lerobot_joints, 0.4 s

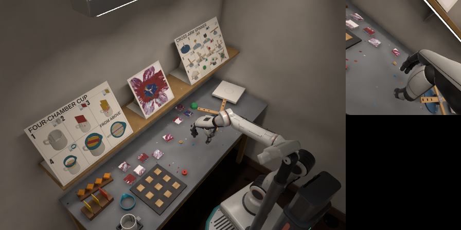R joints -12 -23 119 -13 54 -20, 494 114 925, 2 -3 -100, 96 28 2, 68, tips 22 21 177, 33 111 178, 9 111 178, -14 57 94, -31 55 84. Torso joints 256. Base. Camera -329 872 2202, 60 -40 -70, -55 -84 0
{"j1.pos": -11.6, "j2.pos": -22.7, "j3.pos": 118.7, "j4.pos": -12.6, "j5.pos": 53.8, "j6.pos": -20.0, "grip.pos": 50, "thumb_x.pos": 21.7, "thumb_y.pos": 21.4, "thumb_z.pos": 176.9, "index_x.pos": 33.3, "index_y.pos": 110.6, "index_z.pos": 178.2, "middle_x.pos": 9.1, "middle_y.pos": 111.1, "middle_z.pos": 177.9, "ring_x.pos": -14.1, "ring_y.pos": 57.4, "ring_z.pos": 93.9, "little_x.pos": -30.5, "little_y.pos": 55.4, "little_z.pos": 84.5, "t1.pos": 256.0, "forward.pos": 0.0, "left.pos": 0.0, "turn_left.pos": 0.0}

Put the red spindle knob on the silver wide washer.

{"j1.pos": -28.5, "j2.pos": -23.6, "j3.pos": 122.7, "j4.pos": -12.5, "j5.pos": 50.7, "j6.pos": -15.1, "grip.pos": 38, "thumb_x.pos": 21.6, "thumb_y.pos": 27.9, "thumb_z.pos": 177.0, "index_x.pos": 33.3, "index_y.pos": 102.1, "index_z.pos": 178.2, "middle_x.pos": 9.0, "middle_y.pos": 102.3, "middle_z.pos": 177.9, "ring_x.pos": -14.2, "ring_y.pos": 57.4, "ring_z.pos": 93.6, "little_x.pos": -29.5, "little_y.pos": 55.9, "little_z.pos": 83.6, "t1.pos": 256.0, "forward.pos": -0.1, "left.pos": 0.0, "turn_left.pos": 0.0}
